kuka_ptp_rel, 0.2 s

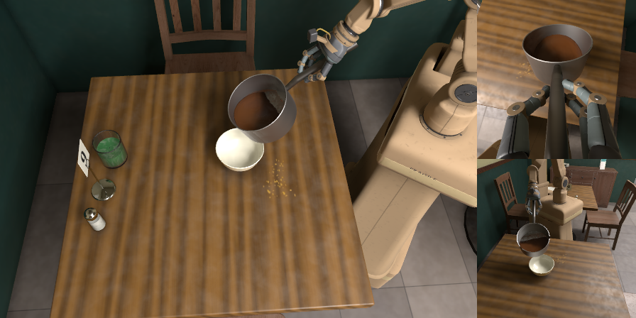R joints 89 12 117 36 38 -1, 157 -351 275, 40 -40 -82, -68 -73 2, 9, tips 0 -13 122, 10 14 123, -10 5 123. Torso joints 464. Camera 857 -145 1032, -45 -26 -86, -50 86 0

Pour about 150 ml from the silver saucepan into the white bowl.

PTP_REL {A1 -3.92, A2 -2.81, A3 1.68, A4 -5.88, A5 -1.48, A6 9.92}
GRIP(0.0)
